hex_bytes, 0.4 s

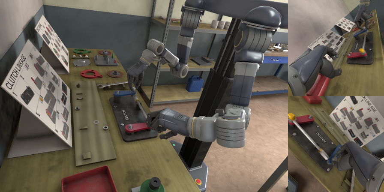R 16 447 816, 0 100 -1, -79 0 -61, 4, tips 15 35 124, 15 62 125, 6 45 62, -10 43 56, -22 41 51. L 105 399 454, -38 89 26, 73 46 -49, 40, tips 15 -19 124, 24 -74 125, 6 -75 125, -10 -40 66, -22 -40 59. Base. Camera 527, 8 51 85, 99 -15 0

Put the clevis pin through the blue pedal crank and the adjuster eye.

7F87FD859800800800FFF800800800800800800800800800800800800800800800800800800800800800954800800800800800800800800800800800800800800800800800800
